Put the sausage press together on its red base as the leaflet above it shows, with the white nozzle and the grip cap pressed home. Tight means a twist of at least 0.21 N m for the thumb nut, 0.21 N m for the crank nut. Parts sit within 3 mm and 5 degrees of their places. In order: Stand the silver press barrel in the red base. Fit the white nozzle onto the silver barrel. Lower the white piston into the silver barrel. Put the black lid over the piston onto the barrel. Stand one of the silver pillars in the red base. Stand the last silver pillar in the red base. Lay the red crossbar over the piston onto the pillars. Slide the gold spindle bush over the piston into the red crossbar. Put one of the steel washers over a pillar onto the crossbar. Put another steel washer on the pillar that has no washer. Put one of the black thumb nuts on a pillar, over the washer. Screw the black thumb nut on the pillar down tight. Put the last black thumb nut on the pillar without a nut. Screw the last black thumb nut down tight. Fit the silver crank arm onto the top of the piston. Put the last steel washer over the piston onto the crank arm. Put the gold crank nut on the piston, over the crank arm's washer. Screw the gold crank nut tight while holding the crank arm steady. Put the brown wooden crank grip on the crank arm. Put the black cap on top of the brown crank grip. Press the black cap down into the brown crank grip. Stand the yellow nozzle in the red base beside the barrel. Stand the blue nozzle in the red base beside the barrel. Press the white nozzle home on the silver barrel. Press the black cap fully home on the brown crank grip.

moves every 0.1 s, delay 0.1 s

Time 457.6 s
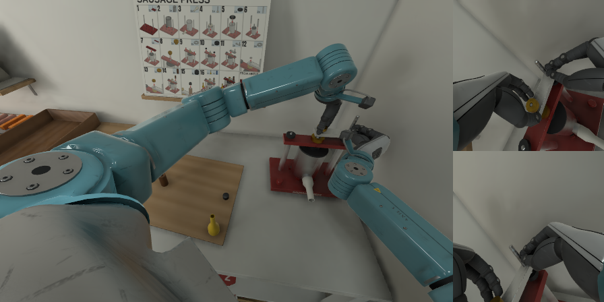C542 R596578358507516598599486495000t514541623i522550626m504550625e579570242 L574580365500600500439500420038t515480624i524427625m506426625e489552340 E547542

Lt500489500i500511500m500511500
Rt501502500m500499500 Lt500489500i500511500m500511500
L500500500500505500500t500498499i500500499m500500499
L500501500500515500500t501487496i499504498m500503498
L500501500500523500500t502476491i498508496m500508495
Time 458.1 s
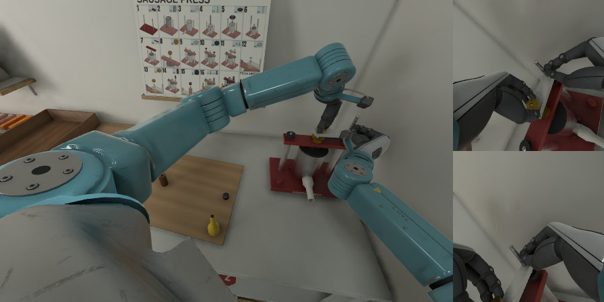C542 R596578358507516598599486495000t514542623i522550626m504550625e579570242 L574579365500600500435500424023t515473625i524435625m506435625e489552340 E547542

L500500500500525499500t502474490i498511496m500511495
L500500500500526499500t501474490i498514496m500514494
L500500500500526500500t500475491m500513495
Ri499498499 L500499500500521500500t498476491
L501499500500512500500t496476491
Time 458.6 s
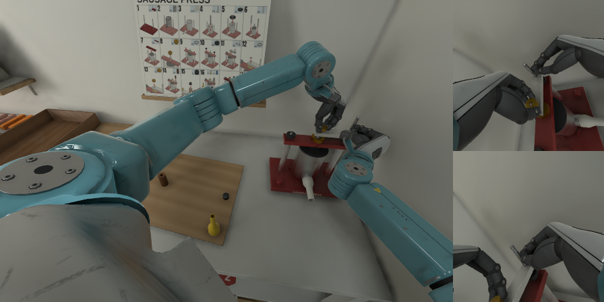C542 R596578358507516598599486495000t514542624i522550626m504550625e579570242 L574580365500600500408500460019t521470624i524436625m506436624e484553341 E547542

hold
Lt494475491m500510496
Rt502510496i499493497m500496498
Rt503513495i499491496m500495497 L500500499500503500500t493475490
Rt503513495i499491496 L500500499500510500500
Rt504515494i498489495m500495497 L500500500500515500500t492475490
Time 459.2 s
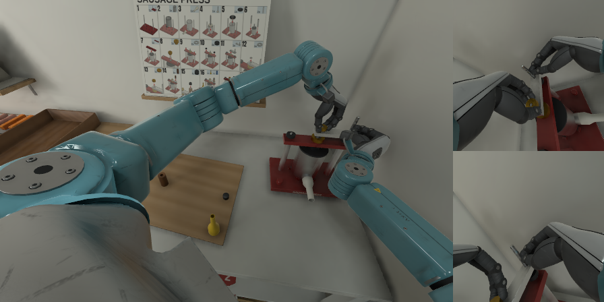C542 R596578358507516598599486495000t513543623i521550625m504550625e580570242 L574580365500600500406500467019t521470624i524436625m506436624e485553341 E547542

Rt503510497i498490496m500494498 L500500500500517500500
Rt502505499i499493498m500496499 L500500501500514500500
Rt503504499i501494498 L500500501500508500500t491476490i498509497m501512495
Ri501496498m501499499
Rt503506498 Lt489476490
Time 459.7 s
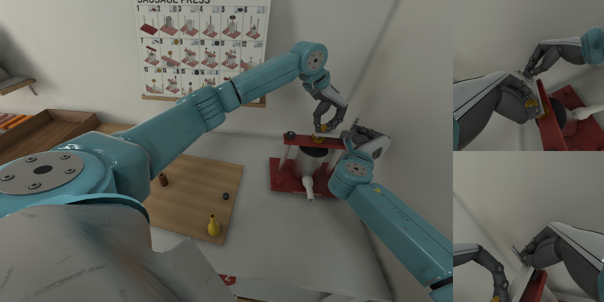C542 R596578358507516598599486495000t513542624i521549625m503548625e580570242 L574580365500600500401500489017t522469624i524438625m505435624e486553341 E547542

Rt503508498i499495498
Rt503509497m500498498 Lt495487496i499502499m499508497
Rt503510497i499493497m500497498 Lt500499500i500499500m500501500
Rt503510496i499492497 Lt501501500m500499500
Rt503511496i499491496m501496498 Lt500501500i500498500m500499500
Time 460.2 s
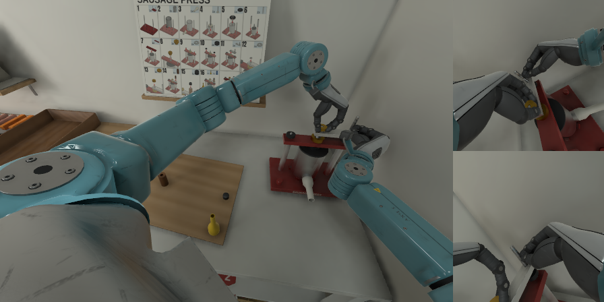C542 R596577358507516598599486495000t513543623i522550625m504550625e579570243 L574579364500600500400500491018t520470624i523440624m507434625e486553341 E547542

Rt503512496 Lt499501500i500498500m500498500
Rt502505498i499495498m501498499 Lt498502500i500497500m500497500
Rt502503499m500496499 Lt496509500i500490501m500492500
Rt502504499i499496499m500498499 Lt494511500i500486501
Rt502505498i499495498 Li500486501m499495500
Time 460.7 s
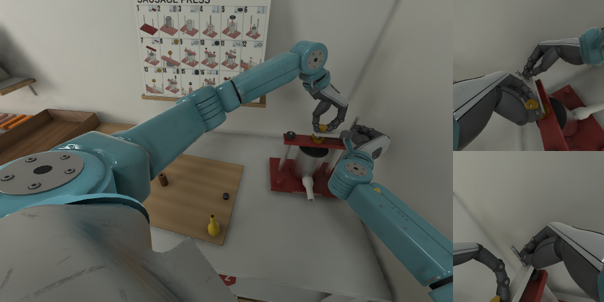C542 R596578358507516598599486495000t514543623i522550625m504550625e579570242 L574579365500600500400500490031t519476624i524433625m507428625e486552341 E547542

Rt502507498i499494498m500498499 Lt497504500i500494500
Rt502508497i499493497m500497498 Lt499500500i500500501
Rt503509497 Li500502500
Rt503510497i499492497 Li500502500
Rt503511496i498492496m501496498
Rt502504498i499496498m500498499
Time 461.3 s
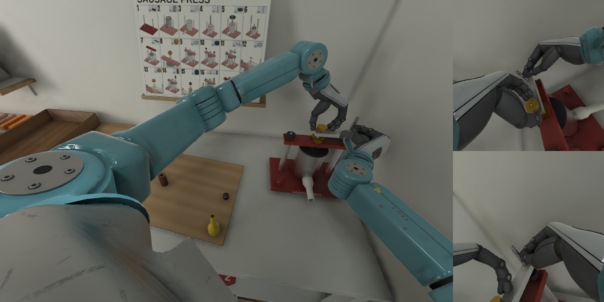C542 R596578358507516598599486495000t514544623i522550625m504550625e579570242 L574580365500600500400500490042t515482624i524425625m506425625e486552341 E547542

Rt501499500i500499500m500499500
hold
Lt500496500i500505500m500505500
Rt501501499 L500500501t500490500i500510500m500510500
Lt500489500i500512500m500511500
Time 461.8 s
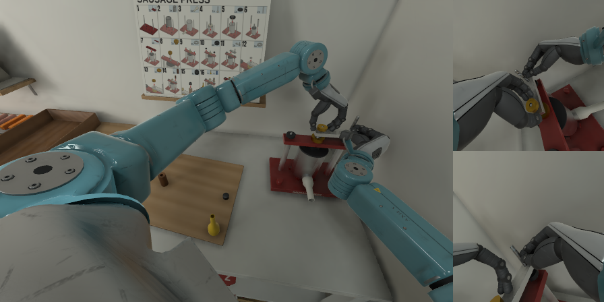C542 R596578358507516598599486495000t514542624i522550626m504550625e579570242 L574580365500600500400500490040t515481624i524426625m506426625e486552341 E547542

Lt500489500i500512500m500512500
Li500499500m500502500
Lt500495499i499502499m500502499
Lt501488496i498505498m500504497
Lt501488496i499508498m500506497
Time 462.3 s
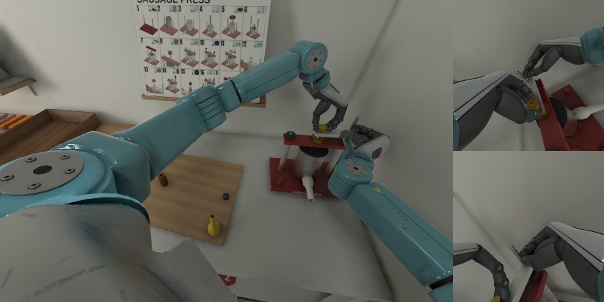C542 R596578358507516598599486495000t514542623i522550626m504550625e579570242 L574579365500600500400500490023t515472625i524434626m506434626e486552341 E547542

Lt501489496i499507498
Lt501487497i499509498m500508498
Lt501486497
R499500499 L499500500t501486496m500508497
Lt501485496m500508497
L498500499t501484496
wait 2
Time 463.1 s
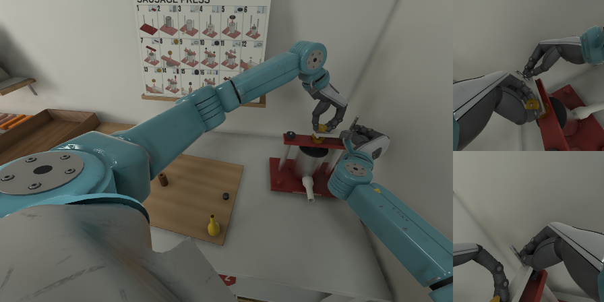C542 R595578358507516598599486495000t514542623i522550626m504550625e579570242 L574580365500600500400500490021t515472624i524436626m506435625e486552341 E547542

hold
L499500500
L498500500
Lt502484495i498509497m500509497
hold
Lt502482494i498510497m500510496
L501500500t501485496i499508498m500508497
Lt500495499i500503499m500503499
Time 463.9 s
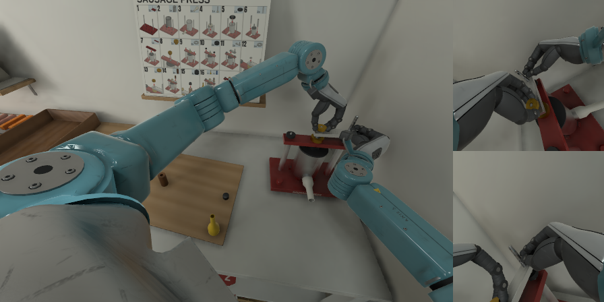C542 R595578358507516598599486495000t514542623i522550626m504550625e579570242 L573579365500600500400500490021t515472624i524436626m507435626e485553341 E547542

Lt500501500i500499500m500499500
Lt500501500m500499500
Ri499498499 Lt500502500i499498500m500498500
Lt500502500i500498500m500498500
Lt500506500i500494500m500495500
Lt500508500i500491499m500491499
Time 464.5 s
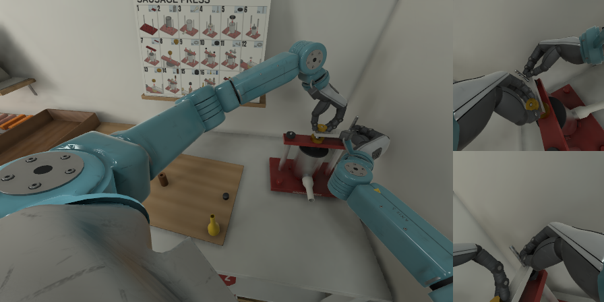C542 R595578358507516598599486495000t514541623i521550625m504550625e579570242 L574580365500600500400500490027t515474624i524433626m507432626e486553341 E547542

Lt500506500i500493500m500493499
Lm500497500
hold
Li500501500
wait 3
Le504507497
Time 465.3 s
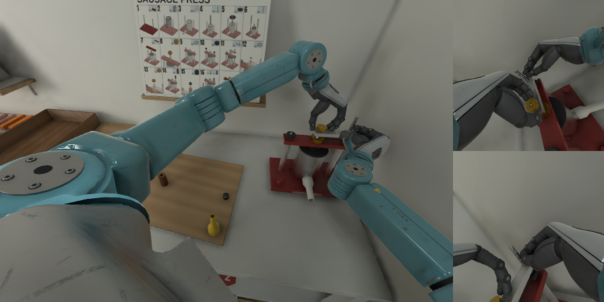C542 R595578358507516598599486495000t513541623i521550625m504550625e580570242 L574579365500600500400500490041t515481624i524425626m507425626e486553341 E547542

Le508514494
Le510516493
Le510515492
Ri500499500 Le511514491
hold
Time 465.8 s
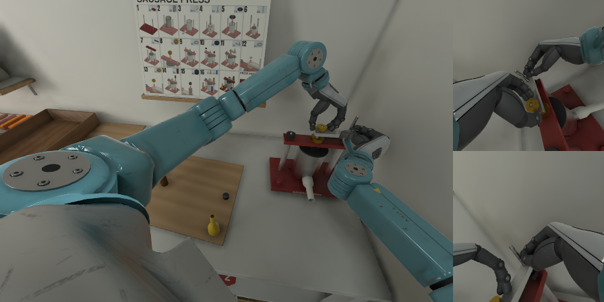C542 R595578358507516598599486495000t513542623i521550625m504550625e580570242 L574579365500600500400500490041t515481624i524425626m507425626e489559338 E547542

hold
Ri500498499
hold
hold
R494504492501503501500e502503497 L500493500
R488510483503505501500e501512493 L499486500t500499500i500501500m500501500
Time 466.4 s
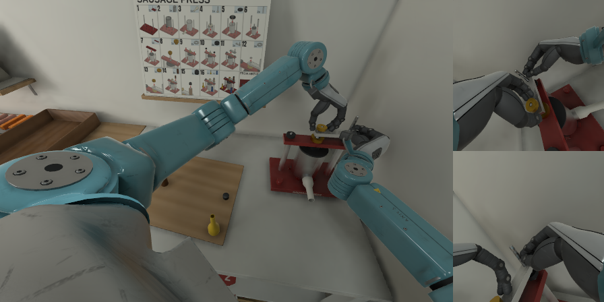C542 R595578358507516598599486495000t514542623i522550625m504550625e580570242 L574580365500600500400500490041t515481624i524425626m507425626e491561337 E547542

R481516472505507502500e497526486 L497483500
R477518464506509503500e492535482 L493484499500499500500
R477519460506509503500e490538478 L480490498500498500500
R477519459506508503500e490536476 L466498497500497500500
R477519458505506503500e491532474 L455505496500496500500
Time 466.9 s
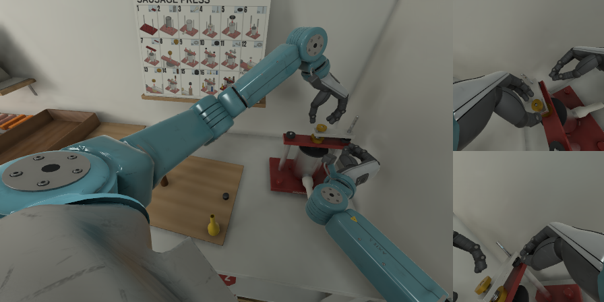C542 R586585343519509598598492482000t514542623i522550625m504550625e578583235 L570572365500600500401500489039t515480624i524426626m507426626e488559339 E547542

R478519457504504503500e492530471 L450509495499496500500
R479519456503502503500e490532466 L448513495499496501500e452521502
R480518456502500502500e492529463 L448516495499496501500e451520499
R481517456500497502500e500522462 L449517495500496500500
R482515458499496502500e505515463 L449518496500496500500
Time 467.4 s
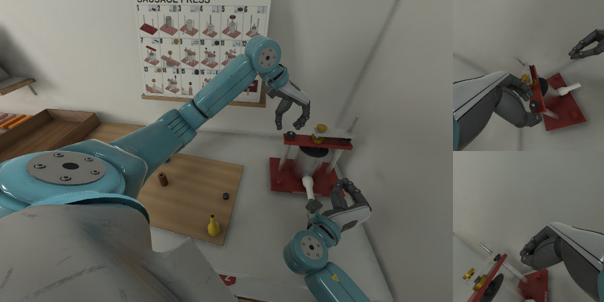C542 R576595319525504597597498476000t514542623i522550625m504550625e573600218 L544577362500600500402500481039t515480624i524426626m507426626e464569341 E547542

R489510473499497502500 L450519496499496501500
L450520496499495501500
R500501500 L451520497499495500500
L452519496499496500500e445494479
L453518495500497501500e455504473
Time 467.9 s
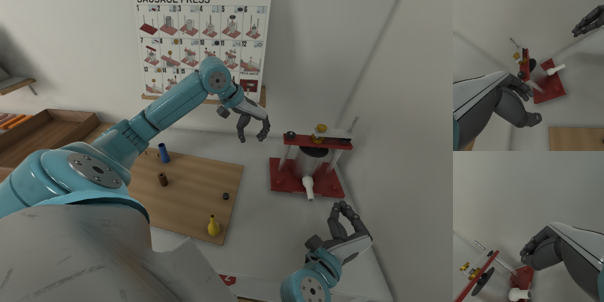C542 R571599308520506598598501480000t514542623i522550625m504550625e575604207 L517587359501600500404501473039t515480624i524426626m507426626e433572334 E547542

Rt501502500 L453520495500497501500e464514468
L452521496499496501500e470522463
L450521496499495501500
L449520496500495501500
L449521496500495501500
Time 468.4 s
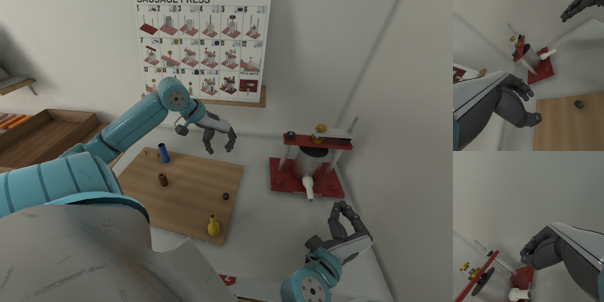C542 R571599308520506598598501480000t514542623i522551625m504550625e575604208 L492597357501600500406501466039t515480624i524426626m507426626e414579316 E547542

L449521496499495501500
L449521496499495501500
L449522495500496501500
L449521495500496501500
L451520495499496501500
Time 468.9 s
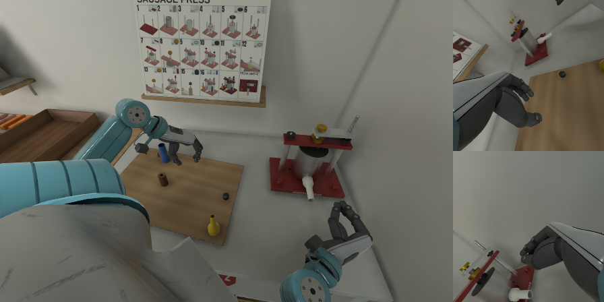C542 R571599308520506598598501480000t514542623i522551625m504550625e575604208 L465608354501600501409501459039t515480624i524426626m507426626e406589292 E547542

L454519496499496501500
L464515497500497501500
L477509498500498501500
L489504499
L496502500500499500500
